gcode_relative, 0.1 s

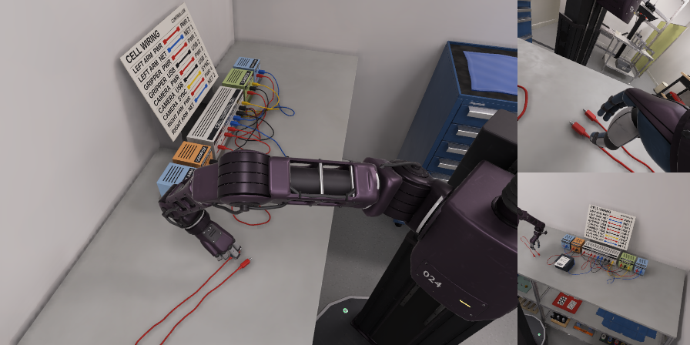R 311 -428 67, -19 -3 -98, -18 98 1, 28, tips 13 19 105, 20 60 106, 5 60 105, -9 34 56, -18 33 50. Base. Camera 548 -50 831, -46 -50 -73, -74 68 0

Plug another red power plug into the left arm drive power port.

G91 G1 X-5.6 Y-1.9 Z-7.6 A0.0 B0.0 C0.9 S27.5
